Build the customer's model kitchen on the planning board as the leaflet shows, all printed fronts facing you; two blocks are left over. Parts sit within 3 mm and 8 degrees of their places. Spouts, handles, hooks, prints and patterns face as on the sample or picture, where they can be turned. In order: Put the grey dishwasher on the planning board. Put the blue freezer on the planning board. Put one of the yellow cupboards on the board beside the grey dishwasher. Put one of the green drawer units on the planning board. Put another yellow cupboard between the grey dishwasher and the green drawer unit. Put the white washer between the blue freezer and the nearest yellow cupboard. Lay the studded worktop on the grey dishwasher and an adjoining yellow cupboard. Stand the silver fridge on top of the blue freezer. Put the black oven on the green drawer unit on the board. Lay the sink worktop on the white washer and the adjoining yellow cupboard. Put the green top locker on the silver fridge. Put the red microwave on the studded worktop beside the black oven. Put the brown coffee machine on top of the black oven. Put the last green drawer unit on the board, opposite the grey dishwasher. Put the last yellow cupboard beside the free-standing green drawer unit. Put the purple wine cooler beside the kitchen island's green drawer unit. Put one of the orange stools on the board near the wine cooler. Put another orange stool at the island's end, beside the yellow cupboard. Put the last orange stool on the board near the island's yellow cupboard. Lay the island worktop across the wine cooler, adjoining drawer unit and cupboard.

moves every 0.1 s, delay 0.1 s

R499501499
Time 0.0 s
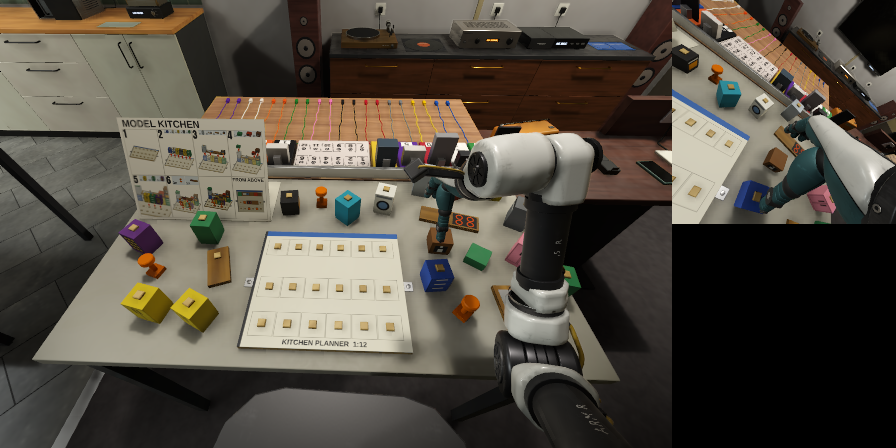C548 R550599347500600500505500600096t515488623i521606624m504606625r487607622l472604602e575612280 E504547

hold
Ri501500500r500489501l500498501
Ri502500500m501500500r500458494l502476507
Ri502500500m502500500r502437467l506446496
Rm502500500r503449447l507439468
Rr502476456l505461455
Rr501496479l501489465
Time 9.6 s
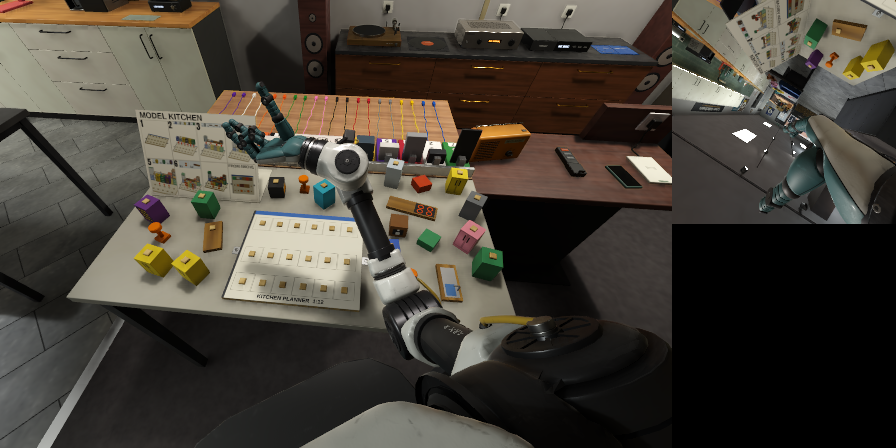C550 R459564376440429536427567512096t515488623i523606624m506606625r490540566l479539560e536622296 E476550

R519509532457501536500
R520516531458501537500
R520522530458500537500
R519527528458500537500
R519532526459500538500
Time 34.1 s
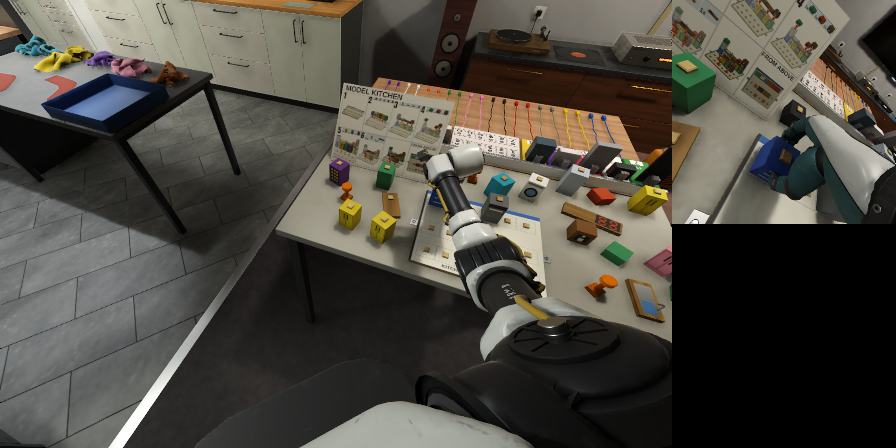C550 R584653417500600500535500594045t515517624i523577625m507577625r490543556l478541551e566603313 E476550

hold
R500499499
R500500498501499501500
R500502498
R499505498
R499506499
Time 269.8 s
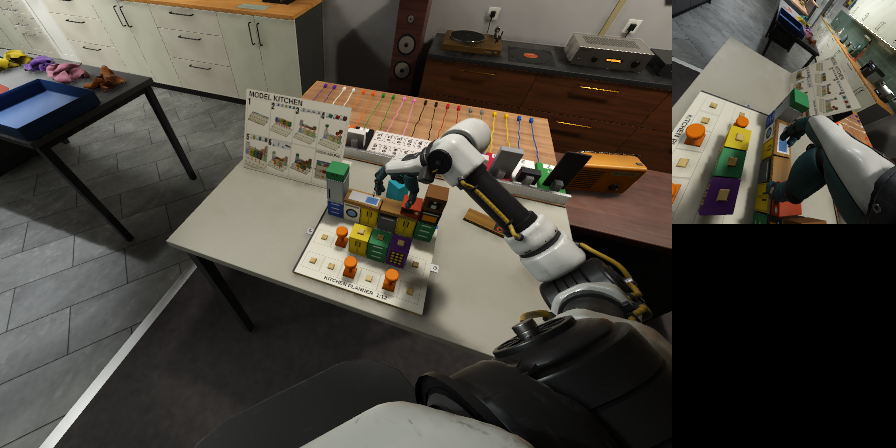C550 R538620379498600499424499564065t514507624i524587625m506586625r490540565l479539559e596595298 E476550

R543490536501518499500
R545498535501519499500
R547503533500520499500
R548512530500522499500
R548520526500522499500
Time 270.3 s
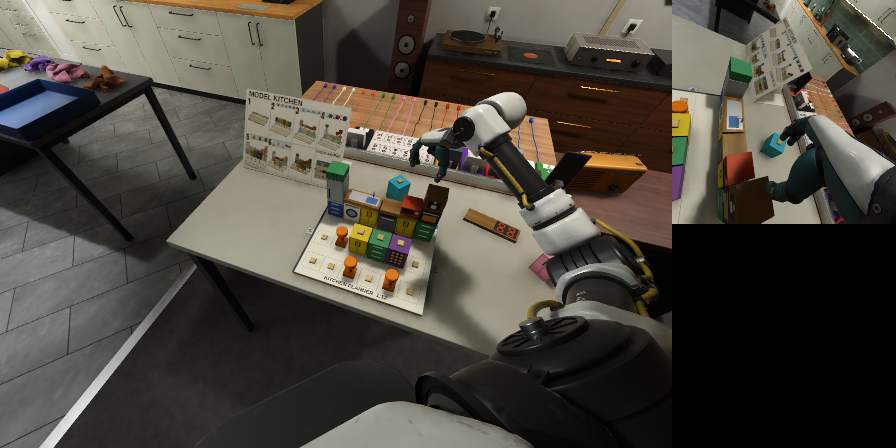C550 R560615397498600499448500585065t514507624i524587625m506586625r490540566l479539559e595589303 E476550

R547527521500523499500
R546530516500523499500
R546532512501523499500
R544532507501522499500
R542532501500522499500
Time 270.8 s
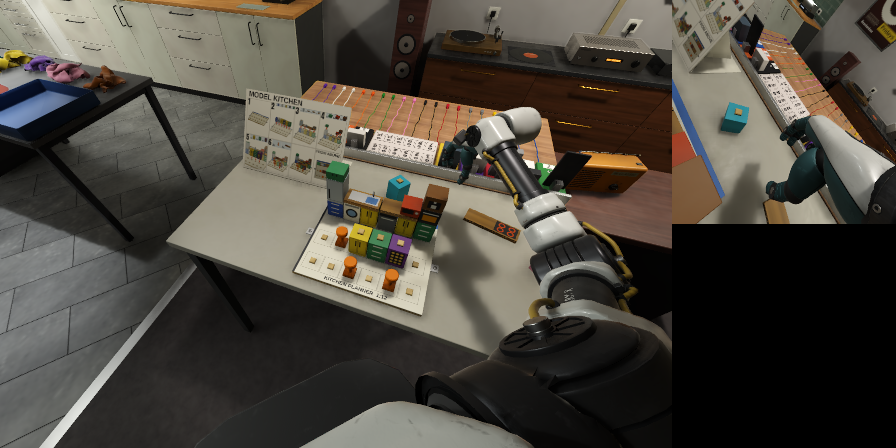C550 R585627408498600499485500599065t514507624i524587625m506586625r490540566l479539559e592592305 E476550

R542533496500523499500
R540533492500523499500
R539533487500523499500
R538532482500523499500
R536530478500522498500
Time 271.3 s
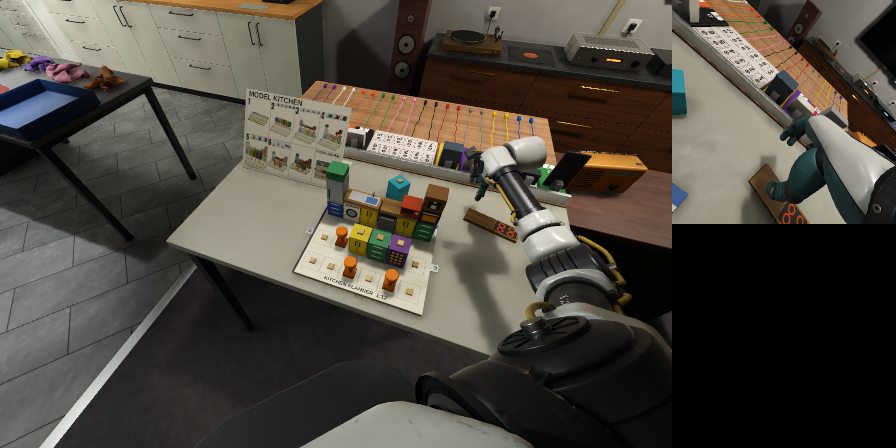C550 R609645406498600500529501596065t514507624i524587625m506586625r490540566l479539559e592596301 E476550

R531529476500520499500
R526528476500517499500
R518521481500513499500
R511514487500508499500
R504507494
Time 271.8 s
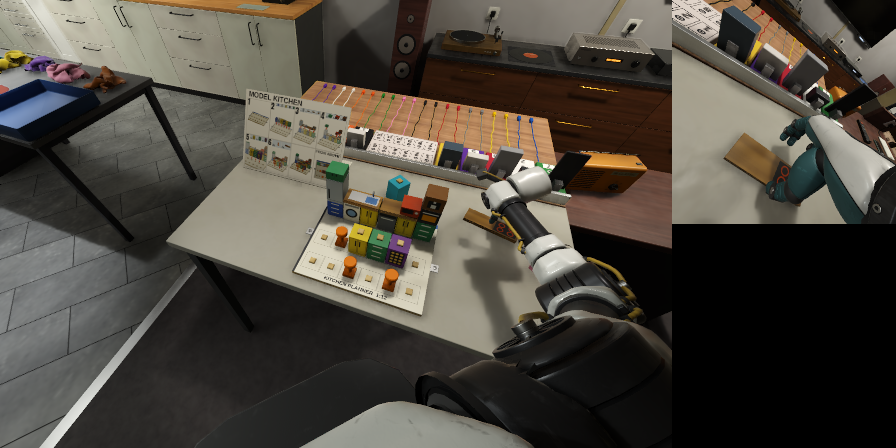C550 R623658396500600500556500583065t514507624i524587625m506586625r490540566l479539559e594598295 E476550

R500503498500501500500
hold
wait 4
R498500501
hold
hold
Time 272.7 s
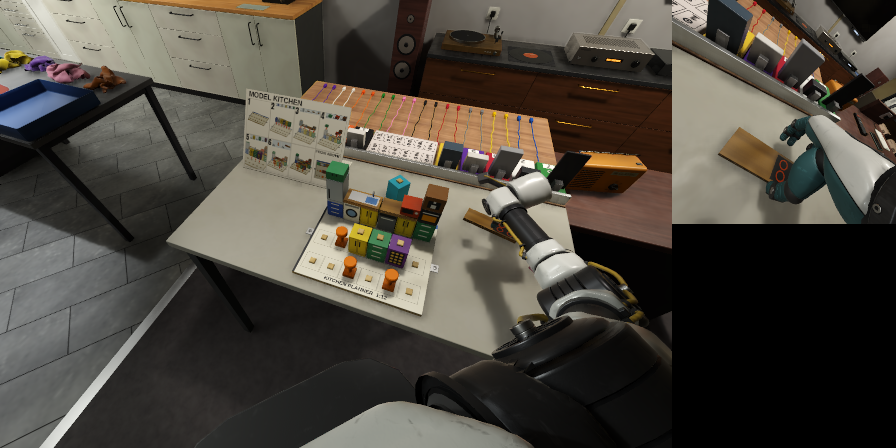C550 R623659395500600500557500582065t514507624i524587625m506586625r490540566l479539559e594599295 E476550

hold
R498506499
R497513499
R498521499
R498524500t501503500i500499500
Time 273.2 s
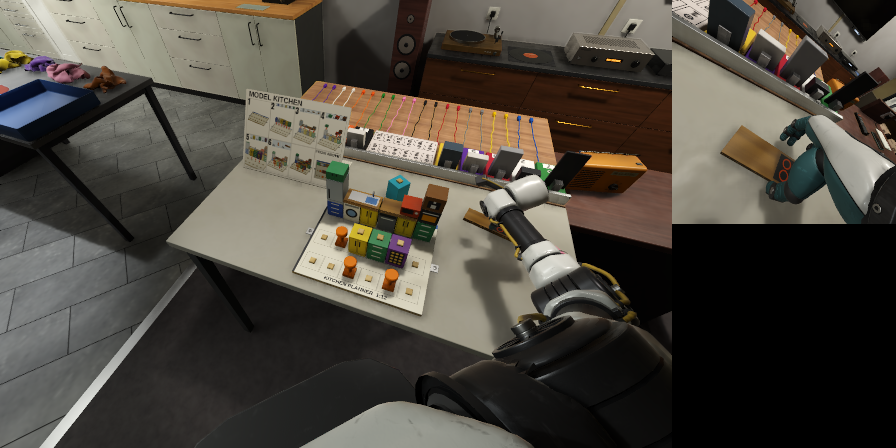C550 R623663395500600500557500582065t514507624i524587625m506586625r490540566l479539559e591601296 E476550

R499518500t501508500i500497500m500497500r500500499
R498508500500500499500t500503500i500499500m501500500r500500501
R499502499t500505500i500497500m500497500r500500499
R499501499t500498500i500499500m500499500r500500501
hold
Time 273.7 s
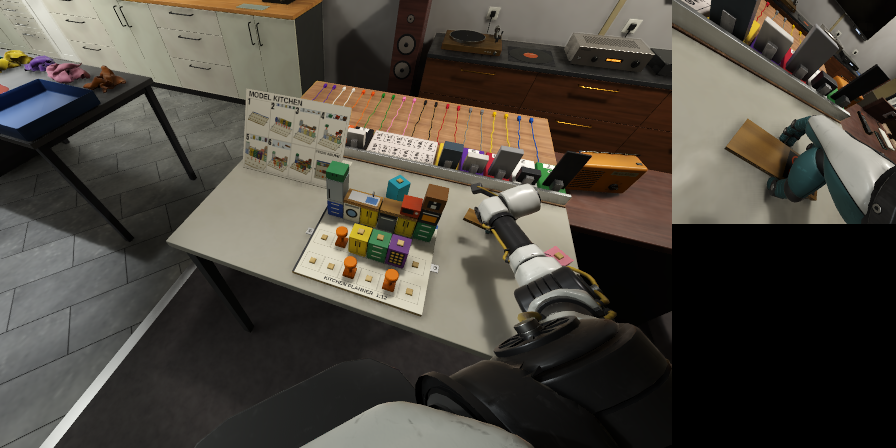C550 R623668395500600500557500582057t515512624i524584625m506584625r490540566l479539559e588603298 E476550

Rt500504500i500495500m500495500
hold
Ri500495500m500495500
Rt500500501i500495500m500499500
Rt500506500i500497500m500497500r500500499
Rt501520497i499492499m500492498r500500497l500500498
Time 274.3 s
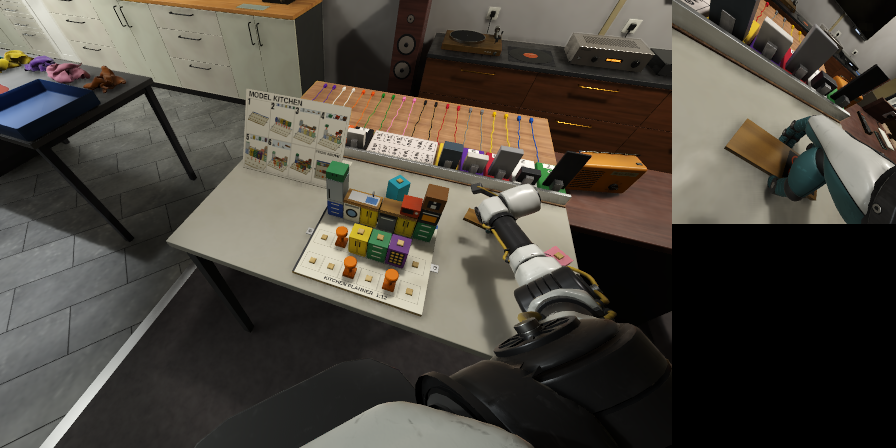C550 R623668395500600500557500582051t515514624i524579625m506580625r490540566l479539559e588603298 E476550

Rt502532493i498487498m500486497l501500497
Rt503533491i498484497m500485496r500500497
Rt503533491i499482497m499483496r500500497l501501497
Ri499482497r500500497
Rr500500497l500500498
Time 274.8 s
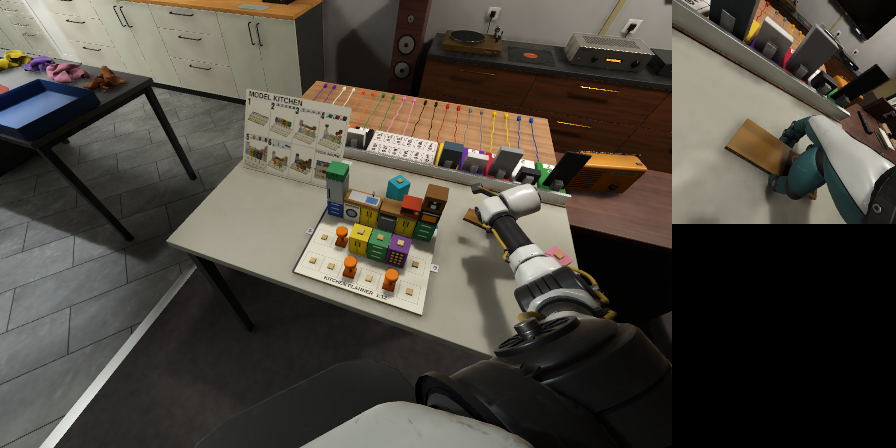C550 R623668395500600500557500582047t515517624i524579625m506579625r490540562l479539556e588603298 E476550

Rr500500497l500500498
hold
Rr500501497l500501498
R498497499
R498491498500501500500
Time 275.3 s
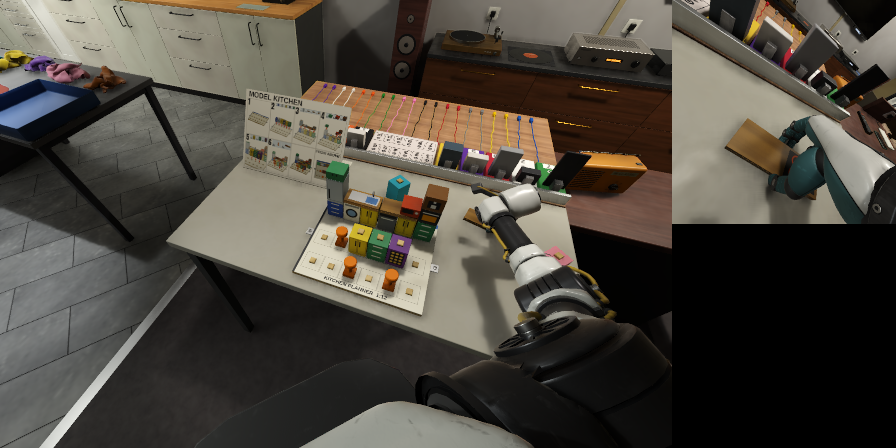C550 R623668395500600500557500582047t515517624i524579625m506579625r490540558l479540552e588603298 E476550

R496481495500505500500r499501499l500501499
R492470490500509500500
R488469484500514500500
R484476479500519500500r500502499
R481487474500523500500
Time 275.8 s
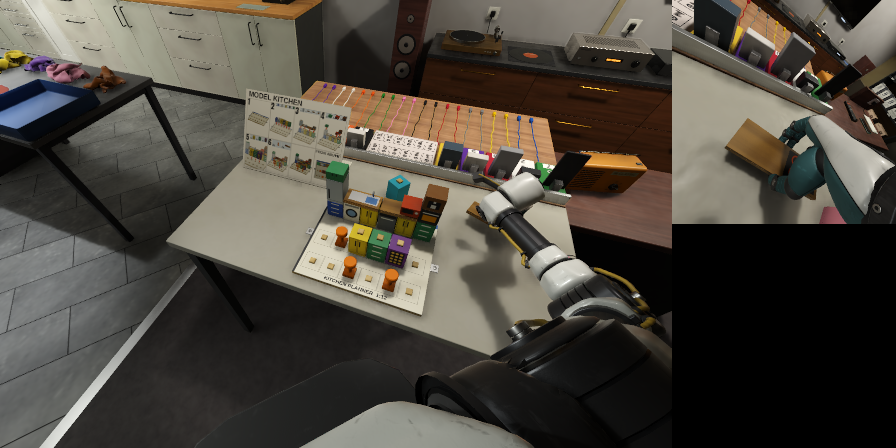C550 R619656389500600500572500570047t515517624i524579625m506579625r490542556l478542551e599598290 E476550

R478494470500527500500
R477499468499529500500
R476501467499530500500
R476501467499530500500
R476501467499530500500
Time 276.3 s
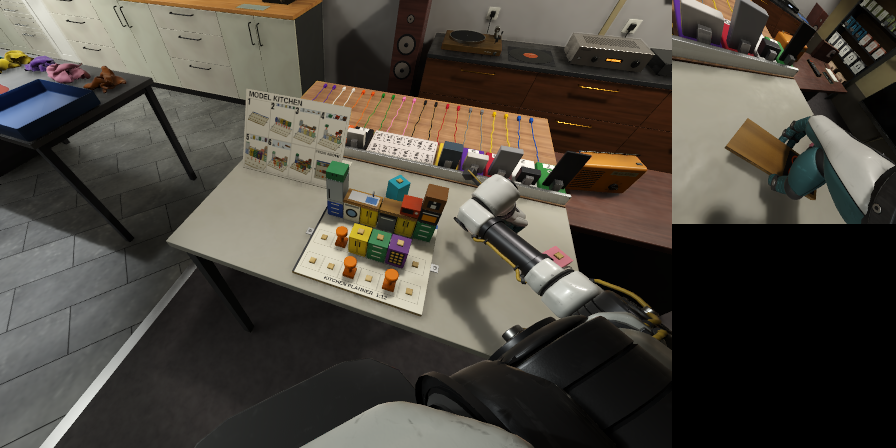C550 R609654374500600501595499532047t515517624i524579625m506579625r490543556l478542551e599600285 E476550

R478504471499527500500
R482510476499522500500
R487515484499515500500
R492516491500509500500
R495512496500504500500
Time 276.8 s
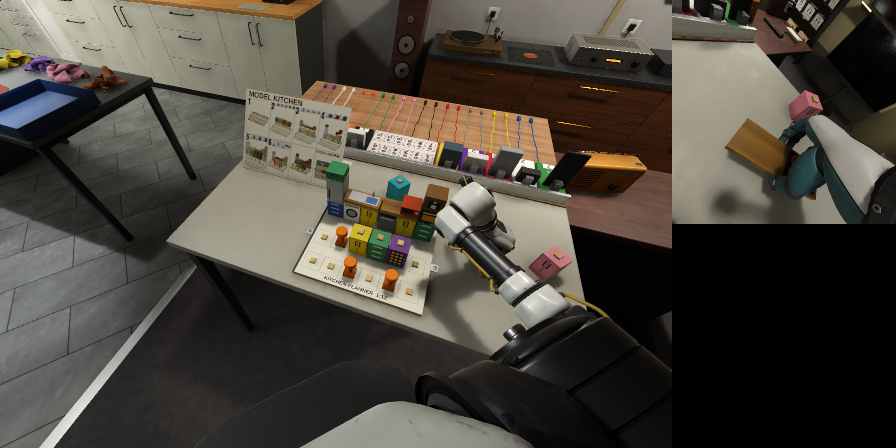C550 R601658362501600500600499495047t515517624i524579625m506579625r490543556l478542551e592608283 E476550

hold
R499502500
hold
hold
R499503501
R499507501499500501500
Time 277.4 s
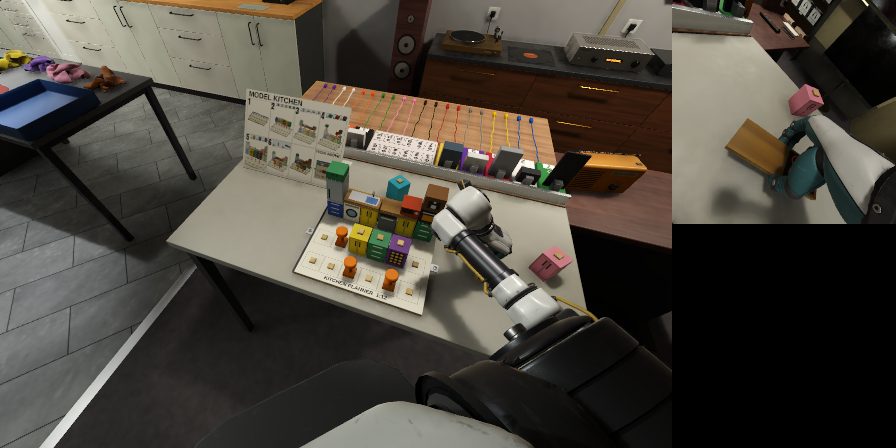C550 R601660361501600500600499493047t515517624i524579625m506579625r490543556l478542551e590610283 E476550

R499515501
R499521500
R499519500
R498512500
hold
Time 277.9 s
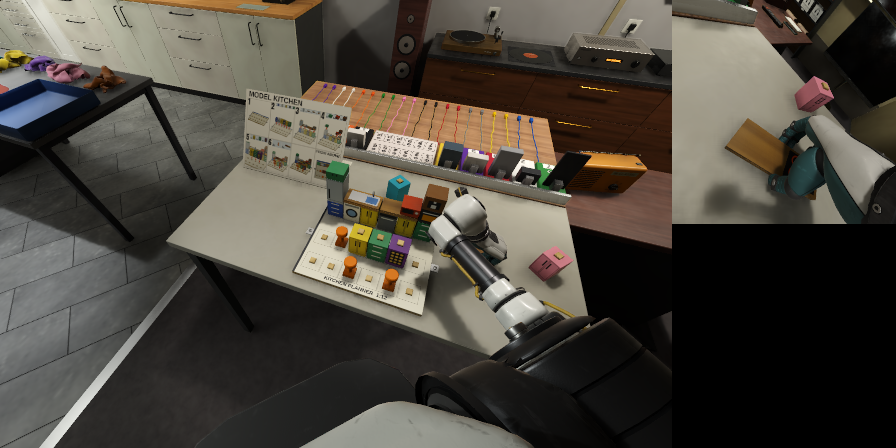C550 R601667361500600499600500493047t515517624i524579625m506579625r490543556l478542551e586614283 E476550

R499502500
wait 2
R499501500t501517497i499491499m500492498
R499500501t501500500i500500501m500499500
R499499501t500498500i500502500m500502500
R499498501t500496500i500504500m500504500
R499493500t500493500i500507500m500507500r500499502l500499501
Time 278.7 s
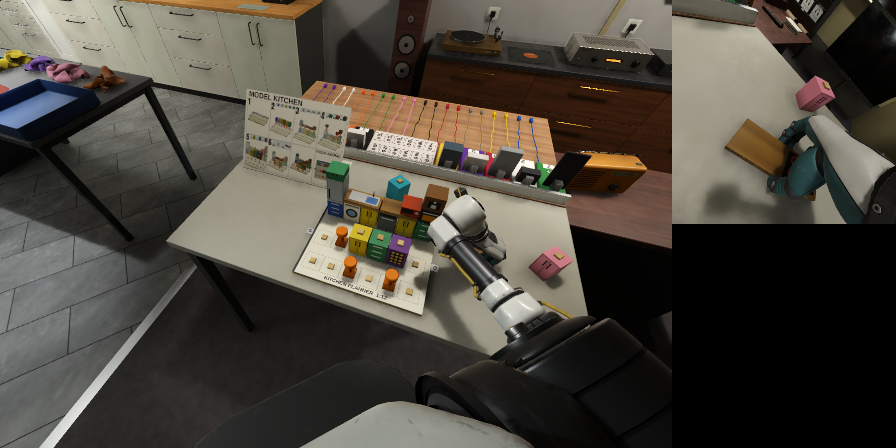C550 R601667362500600499600500493053t515513624i524581626m506581625r490543556l478542551e585614283 E476550

R499487501501499500500t500496500i500504500m500504500r500500503l500499504
R500475504501496500500t500494500i500504500m500504500r500500504l500499503
R502466508500492500500t500497500i500501500r500499503l501498503
R504467514499486500500r500497504l501498503
R505476520499479500500r500497504l501499503
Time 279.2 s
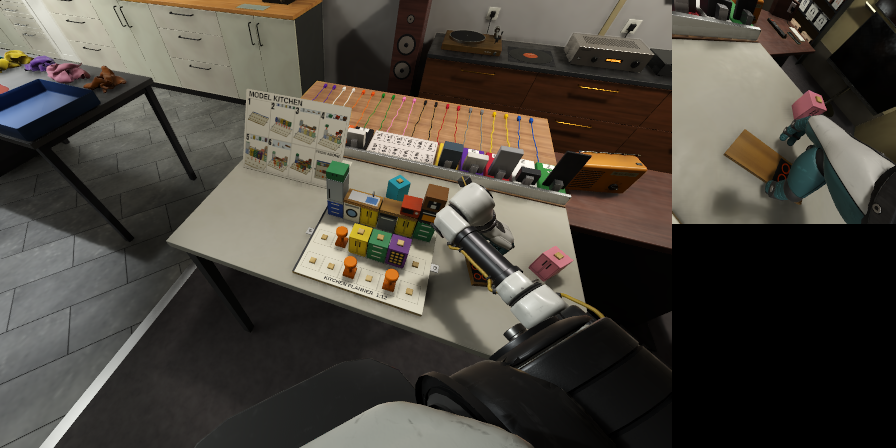C550 R602656364500600500600500501065t515507625i524587626m506587625r490542560l478539555e591609284 E476550

R506489524500474500500
R506496526501471500500r500500502l500500502
R506500524500470500500r500500502
R505500523500469500500l500500502
R504501521501470500500r500501502
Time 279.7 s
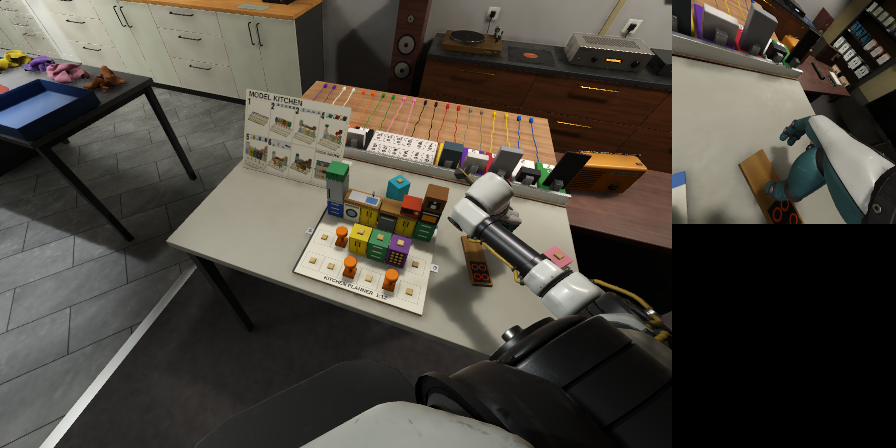C550 R605651376500600499586501551066t515506625i524587626m506587625r490540565l478539559e601598285 E476550

R503501520501469500500
R502501518501469500500
R501501516500469500500
R500501514500470500500
R499501512501470500500
